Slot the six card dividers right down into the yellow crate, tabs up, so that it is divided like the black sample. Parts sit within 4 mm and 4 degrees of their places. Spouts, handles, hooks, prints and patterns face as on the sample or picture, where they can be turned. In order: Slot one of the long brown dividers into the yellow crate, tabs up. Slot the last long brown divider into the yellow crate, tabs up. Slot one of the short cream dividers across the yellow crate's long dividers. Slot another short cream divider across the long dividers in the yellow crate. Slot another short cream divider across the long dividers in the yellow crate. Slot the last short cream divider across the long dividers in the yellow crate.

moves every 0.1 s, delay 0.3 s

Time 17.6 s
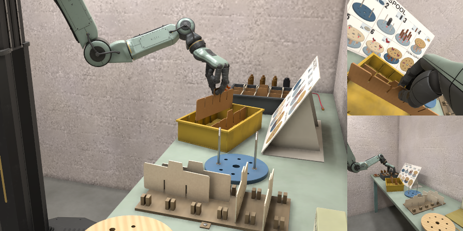C519 R541592608504599490581491442000t519545648i530563650m508564649r486551567e429557613

R498505498
R499502500
hold
R500500500
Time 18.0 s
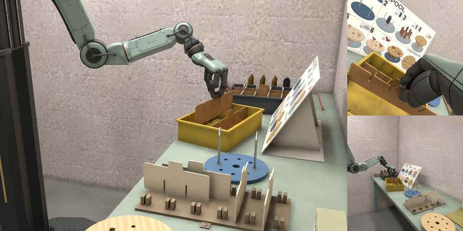C519 R540596606507600495581492442000t519545648i531563650m508564649r486551567e426559611

R500501500
R500508499
R499518499
R499526500
R500529500
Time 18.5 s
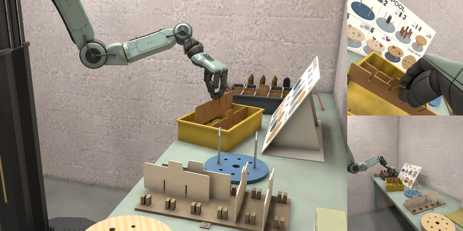C519 R540597607507600495581491442000t519545648i531563650m508564649r486551567e426559611

R500525500500500499500
R500518500
R500509500
hold
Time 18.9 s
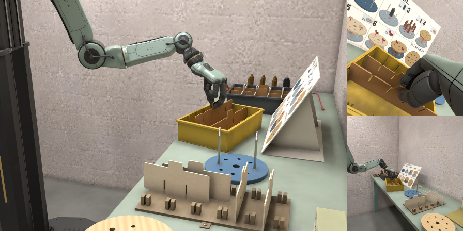C519 R540605606507600495581492442000t519545648i531563650m508564649r486551567e424559611

hold
R500501500t501505499m500497499
Rt500502500i500499500m500499500
R499500500t500499500i500501500m500501500
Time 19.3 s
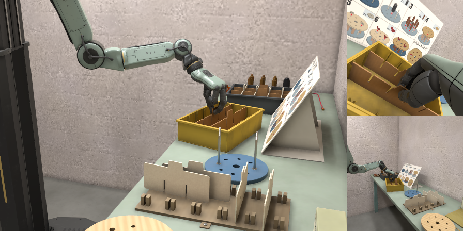C519 R540611606508600495581491442000t519545648i531563650m508564649r486551567e424559611

R499498500
R500491500i500501500m500501500
R501482500t500499500i500501500m500501500
R500470500t500497500i500503500m500503500
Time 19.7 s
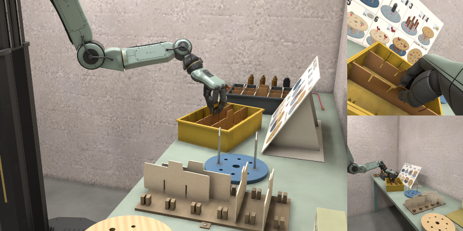C519 R540611606508600495581491442000t519544649i531563650m508564649r486551567e424560611

R500464500t500493500i500509500m500508500r500499504
R500468500i500510500m500508500r500498506
R500478500t500497500r500499507
R500489500r500499507
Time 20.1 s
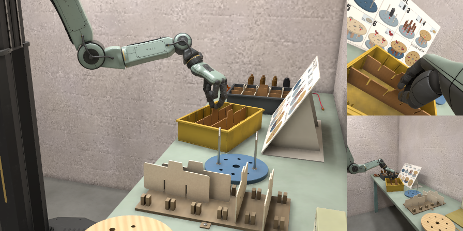C519 R540604606508600495581491442004t519543648i531565650m508566649r486551567e424559611

Rm500501501r500499506
R500500500r500499504
Rr500499502
Rr500500501
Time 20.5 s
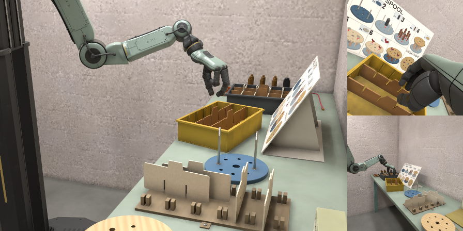C519 R540593606508600495581491442018t519537648i531575650m508574649r487550575e426559611

Rr500500501
B505500494
B514500482
B524499469
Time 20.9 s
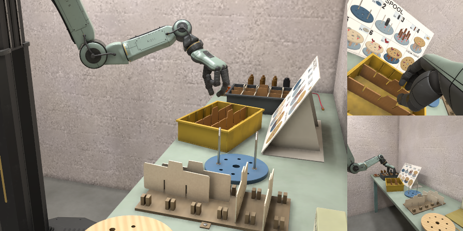C519 R540593606508600495581491442018t519537648i531575650m508575650r487548579e426559611

R503502498 B532499459
R503502497 B538498452
B543498446
B546498443
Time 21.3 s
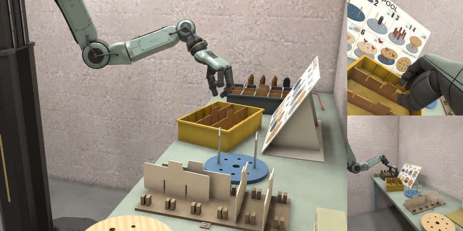C519 R545593598508600494578490438018t519537648i531575650m508574650r487548580e432559608

B546498442
B544497442
B541498447
B535498458
